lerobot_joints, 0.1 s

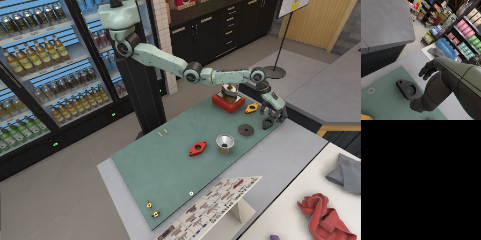R joints -56 63 37 -16 -67 21, 582 672 919, 4 -6 -100, 81 58 0, 74, tips 19 10 149, 30 103 150, 8 102 150, -13 49 80. Torso joints 559. Base. Camera 1157 55 1685, -68 12 -72, 27 96 -10
{"j1.pos": -55.9, "j2.pos": 63.1, "j3.pos": 37.4, "j4.pos": -16.3, "j5.pos": -67.1, "j6.pos": 20.6, "grip.pos": 64, "thumb_x.pos": 19.1, "thumb_y.pos": 9.7, "thumb_z.pos": 148.7, "index_x.pos": 30.4, "index_y.pos": 102.8, "index_z.pos": 149.9, "middle_x.pos": 8.3, "middle_y.pos": 102.2, "middle_z.pos": 150.3, "ring_x.pos": -13.3, "ring_y.pos": 48.6, "ring_z.pos": 79.6, "t1.pos": 559.0, "forward.pos": 0.0, "left.pos": 0.0, "turn_left.pos": 0.0}

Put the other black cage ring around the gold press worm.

{"j1.pos": -56.1, "j2.pos": 62.8, "j3.pos": 34.4, "j4.pos": -16.8, "j5.pos": -64.0, "j6.pos": 21.9, "grip.pos": 64, "thumb_x.pos": 19.2, "thumb_y.pos": 9.4, "thumb_z.pos": 148.7, "index_x.pos": 30.4, "index_y.pos": 103.0, "index_z.pos": 149.9, "middle_x.pos": 8.3, "middle_y.pos": 102.4, "middle_z.pos": 150.3, "ring_x.pos": -13.2, "ring_y.pos": 48.6, "ring_z.pos": 79.7, "t1.pos": 559.0, "forward.pos": 0.1, "left.pos": 0.0, "turn_left.pos": 0.0}
